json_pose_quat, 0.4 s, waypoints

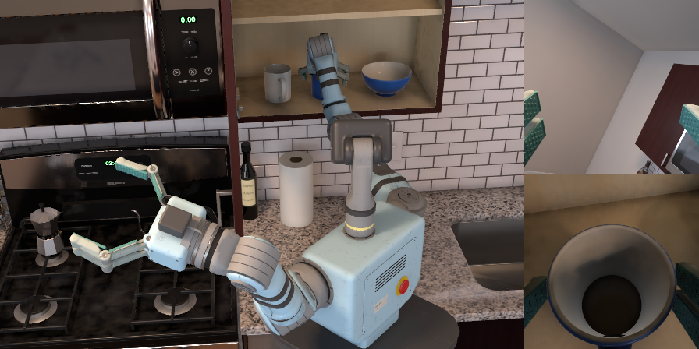R 539 -544 534, 40 -60 -70, -83 -55 0, 108. L 29 620 887, 85 43 30, 28 -86 44, 120. Camera -732 1097 1435, 59 -63 -51, -74 -67 -3
{"right": {"position": [0.539, -0.544, 0.534], "rotation": [0.183, 0.811, -0.436, 0.345], "gripper": 0.108}, "left": {"position": [0.029, 0.620, 0.887], "rotation": [0.002, 0.527, 0.269, 0.806], "gripper": 0.120}}

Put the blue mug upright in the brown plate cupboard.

{"right": {"position": [0.524, -0.523, 0.543], "rotation": [0.190, 0.805, -0.437, 0.353]}, "left": {"position": [0.029, 0.619, 0.887]}}
